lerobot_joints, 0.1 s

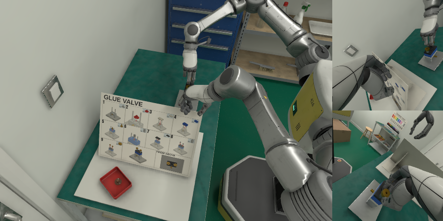R joints 104 63 -118 88 -21 54 92, 608 -164 161, 0 0 -100, -13 99 0, 20, tips 15 30 134, 26 68 135, 7 66 135, -12 47 60. L joints 114 80 -88 134 85 -64 66, 551 171 317, 0 1 -100, -95 30 0, 24, tips 15 -30 134, 25 -71 135, 6 -71 135, -11 -72 131. Torso joints 643. Base. Camera 537 730 963, 13 -63 -77, -97 -23 2
{"right_j1.pos": 104.3, "right_j2.pos": 62.9, "right_j3.pos": -118.0, "right_j4.pos": 87.9, "right_j5.pos": -21.4, "right_j6.pos": 53.8, "right_j7.pos": 91.7, "right_grip.pos": 20, "right_thumb_x.pos": 15.3, "right_thumb_y.pos": 30.4, "right_thumb_z.pos": 134.0, "right_index_x.pos": 25.7, "right_index_y.pos": 68.0, "right_index_z.pos": 135.3, "right_middle_x.pos": 6.7, "right_middle_y.pos": 66.2, "right_middle_z.pos": 135.0, "right_ring_x.pos": -11.5, "right_ring_y.pos": 46.8, "right_ring_z.pos": 60.0, "left_j1.pos": 114.0, "left_j2.pos": 79.8, "left_j3.pos": -87.9, "left_j4.pos": 134.4, "left_j5.pos": 85.0, "left_j6.pos": -64.0, "left_j7.pos": 66.4, "left_grip.pos": 23, "left_thumb_x.pos": 15.3, "left_thumb_y.pos": -30.5, "left_thumb_z.pos": 133.9, "left_index_x.pos": 25.1, "left_index_y.pos": -70.8, "left_index_z.pos": 135.1, "left_middle_x.pos": 6.3, "left_middle_y.pos": -71.2, "left_middle_z.pos": 134.9, "left_ring_x.pos": -11.2, "left_ring_y.pos": -72.1, "left_ring_z.pos": 131.3, "t1.pos": 642.9, "forward.pos": 0.0, "left.pos": 0.0, "turn_left.pos": 0.0}

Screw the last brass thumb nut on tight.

{"right_j1.pos": 101.5, "right_j2.pos": 56.4, "right_j3.pos": -114.5, "right_j4.pos": 77.4, "right_j5.pos": -22.8, "right_j6.pos": 72.3, "right_j7.pos": 73.5, "right_grip.pos": 24, "right_thumb_x.pos": 14.8, "right_thumb_y.pos": 26.9, "right_thumb_z.pos": 134.0, "right_index_x.pos": 25.6, "right_index_y.pos": 71.9, "right_index_z.pos": 135.3, "right_middle_x.pos": 6.6, "right_middle_y.pos": 70.7, "right_middle_z.pos": 135.0, "right_ring_x.pos": -11.5, "right_ring_y.pos": 46.3, "right_ring_z.pos": 61.0, "left_j1.pos": 114.0, "left_j2.pos": 79.8, "left_j3.pos": -87.9, "left_j4.pos": 134.4, "left_j5.pos": 85.0, "left_j6.pos": -64.0, "left_j7.pos": 66.4, "left_grip.pos": 23, "left_thumb_x.pos": 15.6, "left_thumb_y.pos": -30.4, "left_thumb_z.pos": 133.9, "left_index_x.pos": 25.0, "left_index_y.pos": -71.2, "left_index_z.pos": 135.1, "left_middle_x.pos": 6.3, "left_middle_y.pos": -71.2, "left_middle_z.pos": 134.8, "left_ring_x.pos": -11.2, "left_ring_y.pos": -71.6, "left_ring_z.pos": 131.2, "t1.pos": 643.0, "forward.pos": 0.0, "left.pos": 0.0, "turn_left.pos": 0.0}
